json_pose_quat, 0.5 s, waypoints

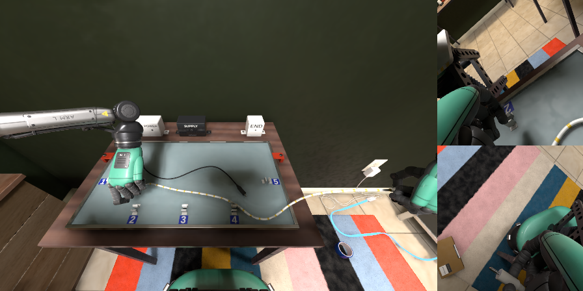R 343 -431 91, 53 0 -85, -85 -1 -53, 0, tips 18 36 106, 19 57 107, 6 45 63, -10 43 56, -22 41 51. L 370 245 36, -1 1 -100, 100 0 -1, 21, tips 17 -22 107, 17 -72 107, 6 -44 74, -10 -40 66, -21 -39 59. Base. Head 0 35. Camera 170 0 430, 69 0 -72, 0 -100 0
{"right": {"position": [0.343, -0.431, 0.091], "rotation": [0.193, -0.683, 0.675, -0.199], "gripper": 0.000, "thumb": [0.018, 0.036, 0.106], "index": [0.019, 0.057, 0.107], "middle": [0.006, 0.045, 0.063], "ring": [-0.010, 0.043, 0.056], "little": [-0.022, 0.041, 0.051]}, "left": {"position": [0.370, 0.245, 0.036], "rotation": [0.007, -0.708, -0.706, 0.002], "gripper": 0.021, "thumb": [0.017, -0.022, 0.107], "index": [0.017, -0.072, 0.107], "middle": [0.006, -0.044, 0.074], "ring": [-0.010, -0.040, 0.066], "little": [-0.021, -0.039, 0.059]}, "base": [0.000, 0.000, 0.000], "head": [0.002, 0.614]}

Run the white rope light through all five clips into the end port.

{"right": {"position": [0.343, -0.432, 0.091], "thumb": [0.020, 0.052, 0.097], "index": [0.023, 0.040, 0.094], "middle": [0.006, 0.044, 0.063], "little": [-0.021, 0.041, 0.052]}, "left": {"position": [0.395, 0.235, 0.016], "rotation": [0.005, -0.672, -0.740, 0.004], "gripper": 0.013, "thumb": [0.018, -0.027, 0.107], "index": [0.018, -0.067, 0.107]}, "base": [0.000, 0.000, -0.001]}
